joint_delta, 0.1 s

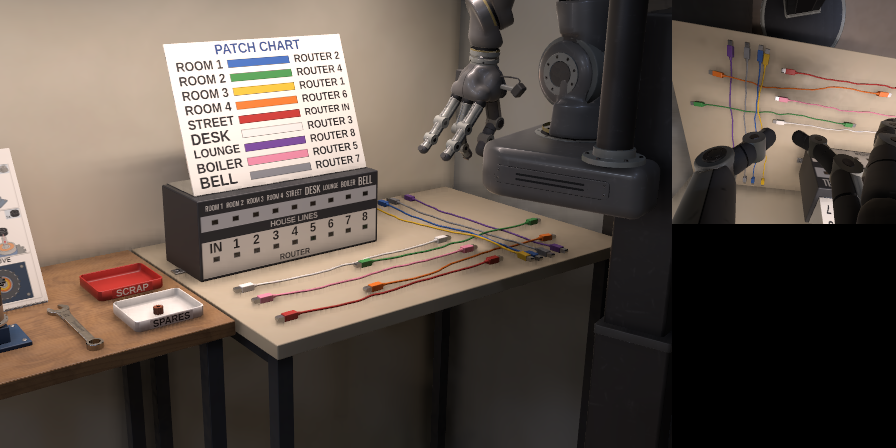R joints 15 5 -17 141 -3 35 -125, 356 -173 232, 8 -2 -100, 18 98 0, 21, tips 0 -23 176, 30 122 159, 0 21 178, -30 122 159. Torso joints 922. Base. Camera -509 1372 604, 60 -75 -29, -78 -62 0

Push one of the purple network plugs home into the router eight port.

R520558505456541489452501t500500500i500503497m500500500r500503497 B500500500
